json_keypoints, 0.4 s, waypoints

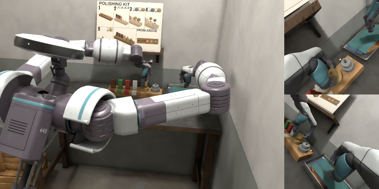R 972 -331 923, 32 20 -92, 72 58 38, 25, tips 21 35 153, 30 80 155, 5 81 154. L 930 -74 900, 0 0 -100, -100 -1 0, 33, tips 21 -29 153, 30 -83 154, 5 -82 155. Base. Camera -619 -655 1582, 84 33 -43, 37 -93 3
{"right": {"points": [933.4, -355.5, 1033.9, 956.0, -344.2, 914.5, 988.2, -318.0, 931.5], "thumb": [21.3, 35.4, 153.2], "index": [29.7, 80.4, 154.7], "middle": [5.4, 81.0, 154.1]}, "left": {"points": [930.2, -74.4, 1020.4, 903.9, -74.5, 900.4, 956.6, -74.0, 900.4], "thumb": [21.4, -29.5, 153.1], "index": [29.6, -82.6, 154.4], "middle": [5.5, -82.5, 154.5]}, "base": [0.0, 0.0, 0.000]}

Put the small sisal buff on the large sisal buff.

{"right": {"points": [933.4, -355.5, 1034.0, 955.9, -344.2, 914.6, 988.1, -318.1, 931.6], "thumb": [21.3, 35.5, 153.2], "middle": [6.1, 81.7, 154.0]}, "left": {"points": [930.1, -74.3, 1009.9, 911.5, -74.4, 889.8, 948.9, -74.1, 889.9], "thumb": [21.7, -33.9, 152.3], "index": [29.4, -79.5, 153.7], "middle": [5.6, -81.4, 154.2]}, "base": [0.1, 0.0, 0.000]}
